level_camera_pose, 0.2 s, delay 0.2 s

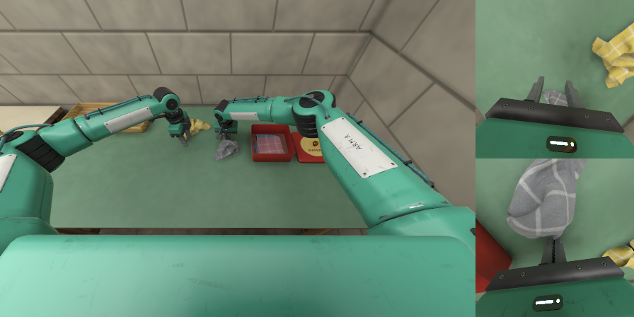R -54 635 591, 2 98 18, -100 0 8, 3. L -231 544 490, 9 100 -1, 8 0 100, 44. Base. Head 0 54. Camera 665, 0 82 58, 100 0 0
R487659398502598518400500508003 L442636373509600499508500600044 B500500500 E500500

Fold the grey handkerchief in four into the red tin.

R486648395501598517400500508005 L442636372
